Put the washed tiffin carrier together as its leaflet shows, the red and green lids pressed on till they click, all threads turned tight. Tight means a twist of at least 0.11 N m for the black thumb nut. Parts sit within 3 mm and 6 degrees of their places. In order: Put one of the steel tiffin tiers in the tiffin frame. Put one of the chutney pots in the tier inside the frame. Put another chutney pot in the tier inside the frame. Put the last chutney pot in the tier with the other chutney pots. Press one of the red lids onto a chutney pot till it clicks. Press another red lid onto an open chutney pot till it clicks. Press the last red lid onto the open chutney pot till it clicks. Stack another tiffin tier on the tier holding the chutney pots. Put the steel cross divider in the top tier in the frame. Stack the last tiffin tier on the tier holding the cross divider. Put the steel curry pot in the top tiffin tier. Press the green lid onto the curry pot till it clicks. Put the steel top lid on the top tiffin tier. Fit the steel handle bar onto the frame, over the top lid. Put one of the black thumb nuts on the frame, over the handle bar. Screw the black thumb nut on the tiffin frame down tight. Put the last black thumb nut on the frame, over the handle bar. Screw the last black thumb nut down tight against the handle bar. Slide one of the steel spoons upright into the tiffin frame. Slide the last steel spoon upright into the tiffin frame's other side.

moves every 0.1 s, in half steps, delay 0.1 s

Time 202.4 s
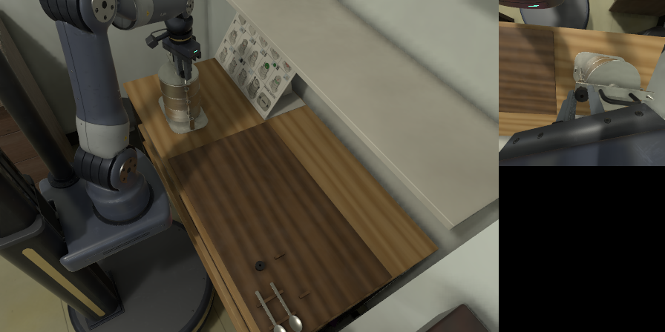C554 R462673460499600500422500563024e435576389

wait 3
R501498497
hold
hold
R501500497
hold
R501500497500498500500
R500502496
R500508496500498500500
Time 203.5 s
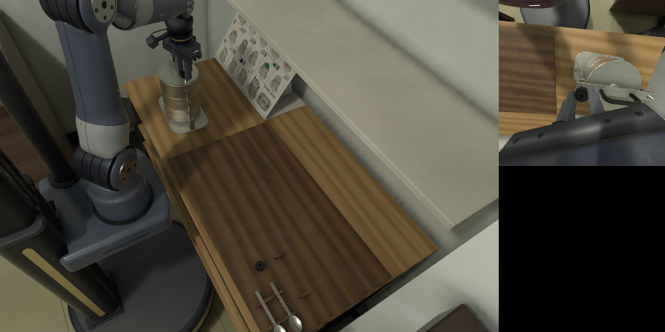C554 R463673460500600500421500562024e435576389

R500510496
R501510497
R501510497
R499510498
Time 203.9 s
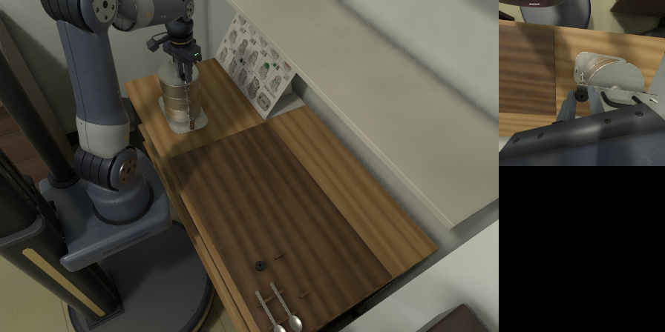C554 R463675460500600500421500561024e435576389

R499498498
hold
hold
hold
